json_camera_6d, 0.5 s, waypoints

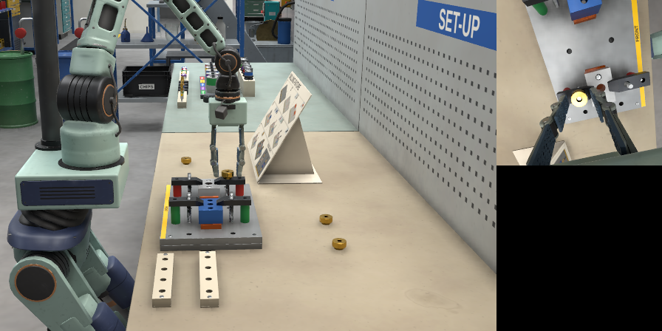R -54 6 1774, -1 96 30, -100 2 -9, 47. Base. Camera 630, 1 -96 -29
{"arm": {"position": [-0.054, 0.006, 1.774], "rotation": [0.094, 0.295, -0.951, -0.995, 0.017, -0.093], "gripper": 0.047}, "base": [0.000, 0.000, 0.000]}

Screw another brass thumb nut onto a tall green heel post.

{"arm": {"position": [-0.054, -0.031, 1.762], "rotation": [0.096, 0.296, -0.950, -0.995, 0.017, -0.095], "gripper": 0.047}, "base": [0.000, 0.000, 0.000]}
